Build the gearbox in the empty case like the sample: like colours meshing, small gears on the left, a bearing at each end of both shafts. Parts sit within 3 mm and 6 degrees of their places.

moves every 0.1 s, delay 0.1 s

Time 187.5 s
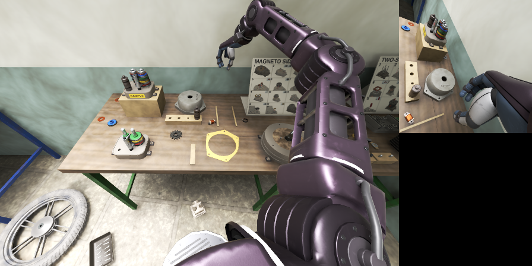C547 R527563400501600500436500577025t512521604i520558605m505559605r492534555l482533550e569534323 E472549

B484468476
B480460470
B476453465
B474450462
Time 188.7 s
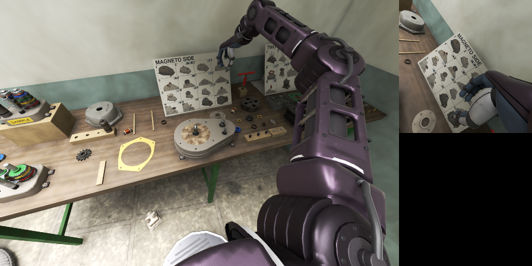C547 R527563400500600500436500577025t512521604i520558605m505559605r492534555l482533550e568534322 E471549

B491482486
B495491493
hold
hold
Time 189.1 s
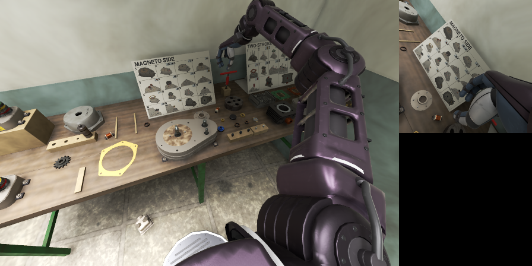C547 R526563400500600500436500577025t512521604i520558605m505559605r492534555l482533550e565534323 E471549

hold
hold
hold
hold
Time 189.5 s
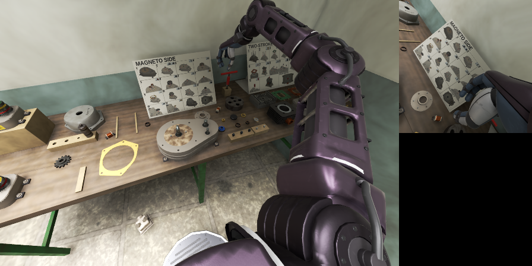C547 R527563400500600500436500577025t512521604i520558605m505559605r492534555l482533550e566534323 E471549

hold
R499502498
R501515498
R503530498
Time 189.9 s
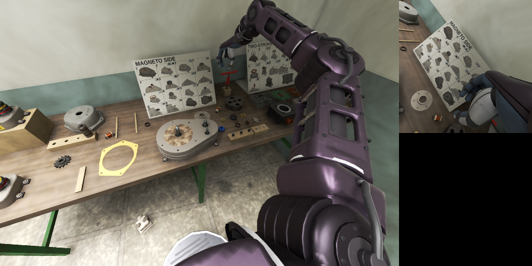C547 R527564400500600500436500577025t512521604i520558605m505559605r492534555l482533550e567535323 E471549

R505539499
R505541498
R504540498
R503537498
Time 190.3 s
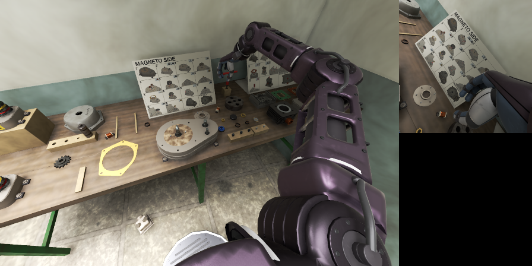C547 R529580400500600500436500577025t512521604i520558605m505559605r492534555l482533550e571542322 E471549

R502524498
hold
hold
hold
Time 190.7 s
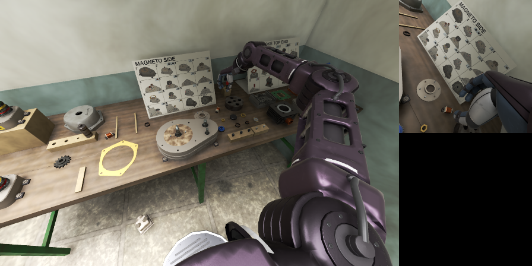C547 R530589400500600500436500577025t512521604i520558605m505559605r492534555l482533550e572545322 E471549

R500499499
R500502497t500493500i500507500m501507500
R500517489t500487500i500513500m501513500e510504494
R501534480e517507490
R502544475500501500500m500507500
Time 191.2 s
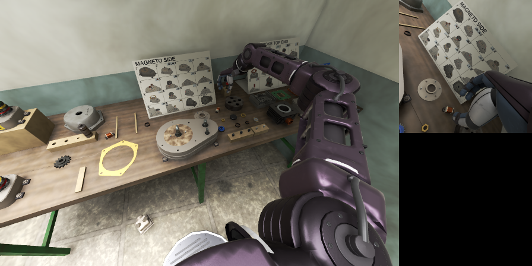C547 R530593397500600500436500577041t512513604i520566605m506567605r492534555l482533550e575546320 E471549

R502545474
R501545474
R501545475
R501546474
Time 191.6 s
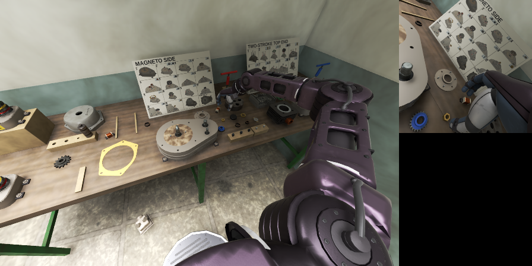C547 R531612387500600500437500577051t512508604i520571605m505571605r492534555l482533550e581552315 E471549

R501542476
R500527484
hold
R499501498
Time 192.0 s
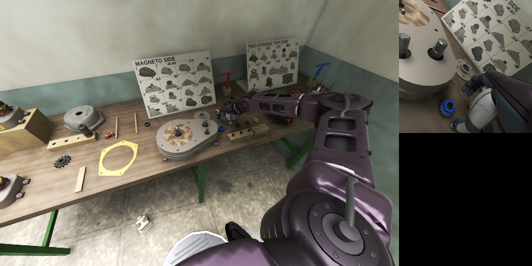C547 R531626380500600500437500577051t512508604i520571605m505571605r492534555l482533550e583555314 E471549

hold
hold
R496510500500494500500
R493522501500489500500
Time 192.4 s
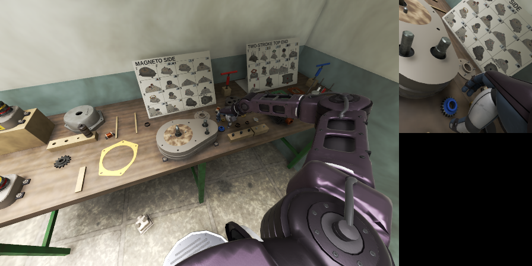C547 R531627380500600500434500575051t512508604i520571605m505571605r492534555l482533550e582556315 E471549

R494525500500491500500
R497521500
R499512499
hold
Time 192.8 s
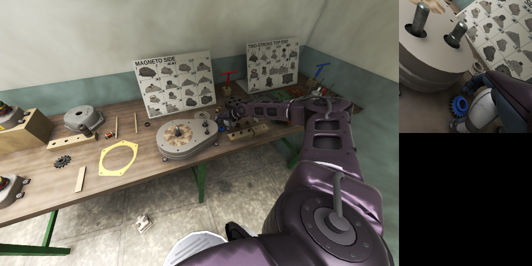C547 R529636380500600500429500570051t512508604i520571605m505571605r492534555l482533550e579560317 E471549

Rm500500501
hold
hold
Rt500506500i500494500m500495500
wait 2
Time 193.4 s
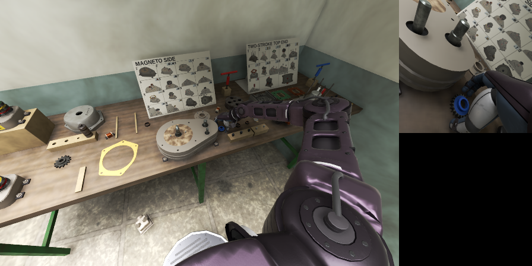C547 R529636380500600500429500570047t512510604i520568605m505570605r492534555l482533550e579560317 E471549

Rt500505500i500495500m500495500
Ri500495500m500495500
Rt500504500
Rt500503500i500496500m500495500
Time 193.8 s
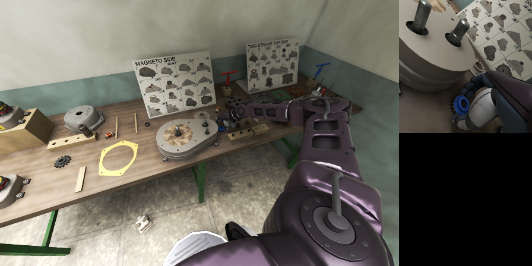C547 R529636380500600500429500570036t512515604i520562605m505564605r492534555l482533550e579560317 E471549

Rt500504500i500496500m500496500
Ri500495500m500496500
Rt500499500i500501500m500496500
Rm500498500
Rt501510498i499495499m500497499r500500499l500500499
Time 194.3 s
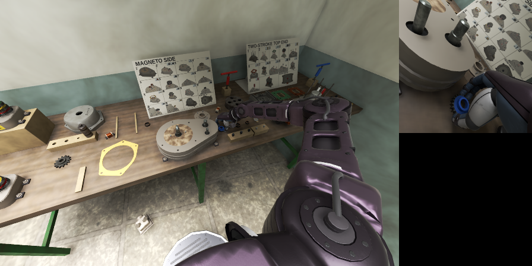C547 R529636380500600500429500570033t512515604i520561605m505559605r492534555l482533550e579560317 E471549

Rt502521495i498490498m500493497r500500498l500500498
Rt503529492i498486497m499489496r500500497l501500498
R500488499t502526492i498486496l501501498e502493500
R500466499i498485496m500487495r500500498l501501498e509484495
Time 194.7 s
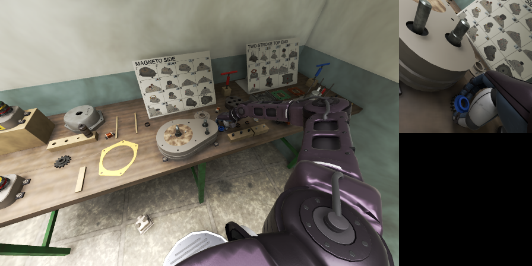C547 R530635380500600500429500570028t513519604i520560605m504559605r492533553l482533548e579559317 E471549

R499447500r500500498e513479492
R498440498r500500498l500500498
R494443494500499500500r500500498l500500498
R486450486500498500500
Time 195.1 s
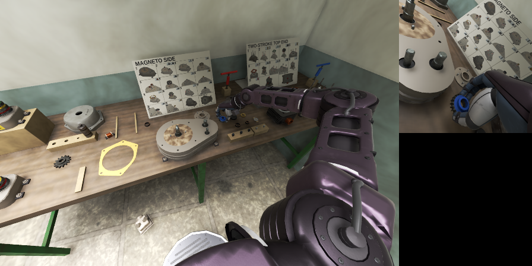C547 R529613380500600500428500570028t513518604i520559605m506559605r492534551l482534546e584551313 E471549

R475462477500496500500m499488496r500500498l500500498
R464476467500494500500
R459487461499494500500
R457491459499494500500r500501499l500501499
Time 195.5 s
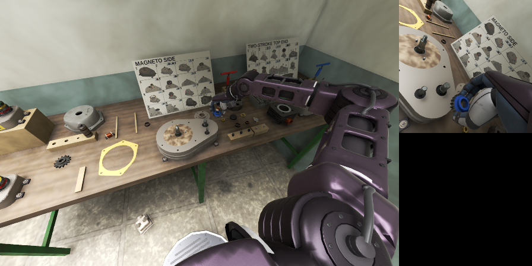C547 R516602368500600500424500565028t513519604i520559605m505559605r492533549l482534544e586549312 E471549

R457493459500493500500
R456493459500493500500e488492510
R457492459500493500500
R456492459500493500500t501525492r500501499
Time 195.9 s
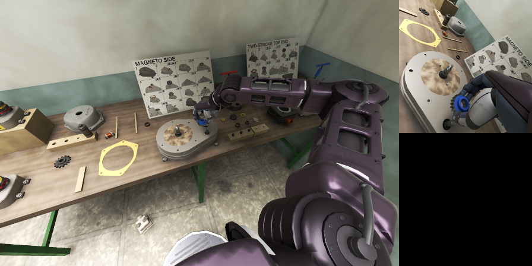C547 R499599352500600501418500558028t513519604i520559605m505559605r492534548l482535543e581546316 E471549

R466494467499495500500
R483497483
hold
R500499499500500501500
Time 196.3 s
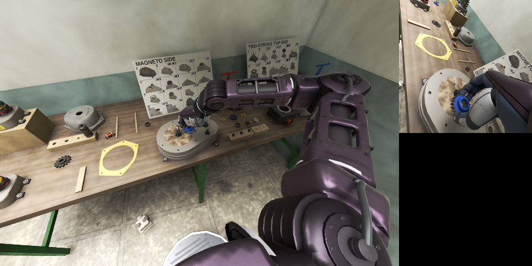C547 R491598343501600500416501554028t512519604i520559605m505559605r492535547l482535543e576545319 E472549

hold
hold
hold
B502504501
B504510503
